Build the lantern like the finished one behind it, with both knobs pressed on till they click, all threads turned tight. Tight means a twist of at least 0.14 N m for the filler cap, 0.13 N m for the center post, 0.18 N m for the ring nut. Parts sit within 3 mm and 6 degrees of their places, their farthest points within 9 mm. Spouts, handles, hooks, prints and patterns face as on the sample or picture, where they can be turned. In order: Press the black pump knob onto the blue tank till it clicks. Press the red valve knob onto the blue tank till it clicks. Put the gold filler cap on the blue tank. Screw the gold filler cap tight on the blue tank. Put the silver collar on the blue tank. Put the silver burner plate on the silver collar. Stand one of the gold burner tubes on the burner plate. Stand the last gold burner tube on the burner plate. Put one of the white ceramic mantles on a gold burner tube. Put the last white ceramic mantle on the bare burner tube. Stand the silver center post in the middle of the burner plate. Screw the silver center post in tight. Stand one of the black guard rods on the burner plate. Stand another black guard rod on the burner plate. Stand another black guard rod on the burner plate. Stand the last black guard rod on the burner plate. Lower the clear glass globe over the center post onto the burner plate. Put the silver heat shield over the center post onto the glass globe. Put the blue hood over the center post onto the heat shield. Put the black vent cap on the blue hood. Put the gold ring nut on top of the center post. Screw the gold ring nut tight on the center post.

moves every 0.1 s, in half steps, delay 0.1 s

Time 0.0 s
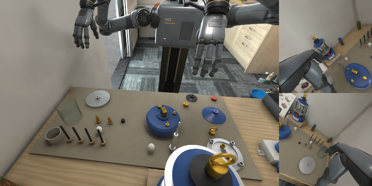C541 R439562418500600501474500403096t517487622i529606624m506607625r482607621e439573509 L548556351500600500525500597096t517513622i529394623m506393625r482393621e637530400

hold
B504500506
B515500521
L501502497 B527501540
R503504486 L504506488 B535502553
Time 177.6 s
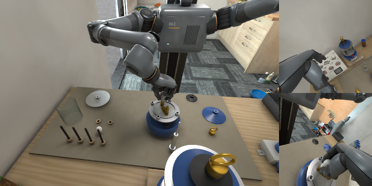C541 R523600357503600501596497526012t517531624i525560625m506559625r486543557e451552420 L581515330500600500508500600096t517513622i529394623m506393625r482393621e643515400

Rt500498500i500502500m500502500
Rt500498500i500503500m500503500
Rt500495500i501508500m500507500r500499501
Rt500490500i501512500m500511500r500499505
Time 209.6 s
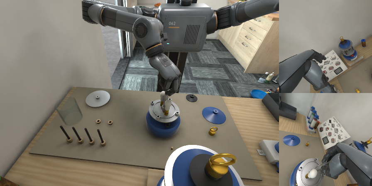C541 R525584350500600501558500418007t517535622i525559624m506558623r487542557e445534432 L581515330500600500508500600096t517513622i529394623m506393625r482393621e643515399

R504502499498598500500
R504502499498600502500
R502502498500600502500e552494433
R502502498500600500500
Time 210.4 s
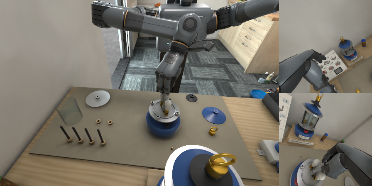C541 R525584350501600500427501431007t517536622i525560624m506558624r487542557e463532411 L581515330500600500508500600096t517513622i529394623m506393625r482393621e643515400

R500500500t500499500i500502500m500501500
Rt501498500i500502500m500502500
Rt500498500i500502500m500502500
Rt500498500i500502500m500503500
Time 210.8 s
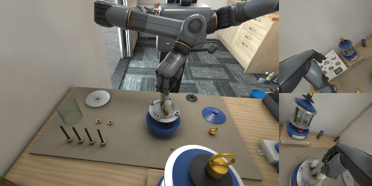C541 R526585350501600500422500437012t516533623i525562624m506560624r487542557e465532410 L581515330500600500508500600096t517513622i529394623m506393625r482393621e643515399

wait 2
Rt500499500i500501500m500501500r500499503
Rt500498500m500502500r500499505
Ri500501500r500498506
Rt501498501m500501501r500499506
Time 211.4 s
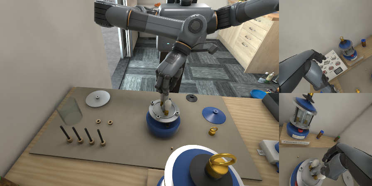C541 R526585350500600500422500437016t516531623i525564624m506563624r487541560e465532410 L581515330500600500508500600096t517513622i529394623m506393625r482393621e643515399

Rm500501501
Rr500500503
R500500500500486500500
R500500500500450500500
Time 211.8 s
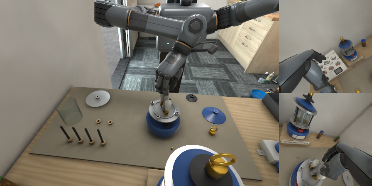C541 R526585350500600500422500437019t517529624i525565624m506565625r487540565e465532410 L581515330500600500508500600096t517513622i529394623m506393625r482393621e643515399

R500500500500418500500e442500552
R497500503500404500500
R497500505500400500500
R498500502500400500500e449504565
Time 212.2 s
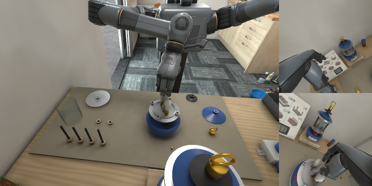C541 R526585350500600500464500407020t517529624i525565624m506565625r487540566e455532419 L581515330500600500508500600096t517513622i529394623m506393625r482393621e643515399

R500500500500400498500
R500498500500402498500
R498498500500406498500
R498498498500408498500
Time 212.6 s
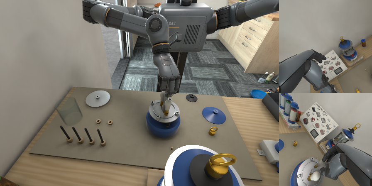C541 R525585350499600501536501407020t517529624i525565624m506565625r487540566e446533431 L581515330500600500508500600096t517513622i529394623m506393625r482393621e643515399

R498498498500408498500
R500498498500406500500e514508472
R500500498500406500500
R500498498500402500500
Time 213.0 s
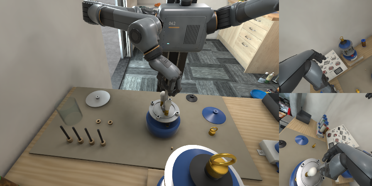C541 R525585350499600500587501451020t517529624i525565624m506565625r487540566e447534429 L581515330500600500508500600096t517513622i529394623m506393625r482393621e643515399

R500500498500402500500
R500498498500400500500
R500500498500400502500t500501500i500499500m500498500e568520427
R500500498501400504500t500504499m500498499
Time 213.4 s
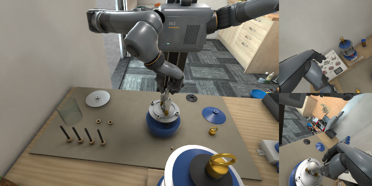C541 R525584350501600499598499522020t517529624i525565624m506565625r487540566e456541416 L581515330500600500508500600096t517513622i529394623m506393625r482393621e643515399

R500500500501402504500t500501500m500499500
R500500500500434502500i500499500m500499500e555500461
R500500500500474502500
hold
